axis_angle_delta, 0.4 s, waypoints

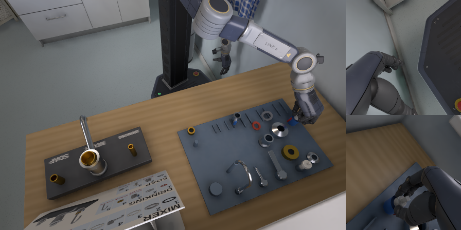R 709 -16 861, 0 0 -100, 100 7 0, 13, tips 15 32 124, 24 60 126, 7 60 125, -9 40 61, -21 39 55. L 82 240 435, -49 0 -87, -87 0 49, 96, tips 15 12 123, 21 -106 124, 4 -106 125, -13 -107 122, -28 -104 102. Base. Camera 745 -612 1505, -42 28 -86, 57 82 0

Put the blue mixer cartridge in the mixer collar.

right position: -0.1 0.0 5.3; rotation: -0.34 0.94 -0.03 0.1; gripper: 0.0; thumb: 0.4 2.0 -0.7; index: -0.3 -1.2 -0.4; middle: -0.1 -0.8 -0.3; ring: -0.1 0.1 -0.4; little: 0.0 0.1 -0.3
left position: 0.0 0.0 0.1; rotation: -0.20 -0.98 -0.01 0.1
base: 0.0 0.0 0.0
